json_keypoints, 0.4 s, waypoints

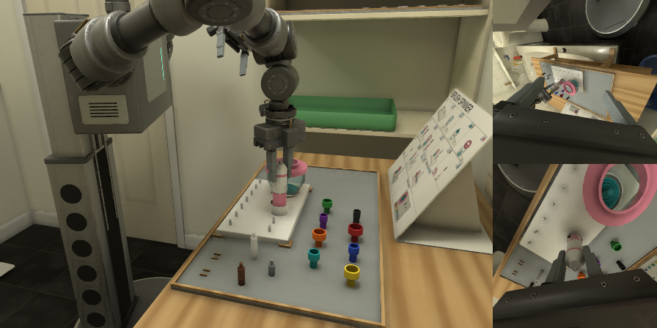R 467 -275 121, 0 0 -100, 81 58 0, 32. L 340 136 331, -6 -59 -80, 51 67 -53, 110. Base. Camera 420 -1072 440, -3 94 -35, 100 3 -2
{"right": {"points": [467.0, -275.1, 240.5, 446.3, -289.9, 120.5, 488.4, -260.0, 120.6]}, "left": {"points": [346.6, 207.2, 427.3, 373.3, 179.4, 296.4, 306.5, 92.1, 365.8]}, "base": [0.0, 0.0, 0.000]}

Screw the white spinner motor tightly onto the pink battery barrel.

{"right": {"points": [467.1, -275.1, 240.4, 447.2, -280.2, 120.3, 487.6, -269.9, 120.4]}}
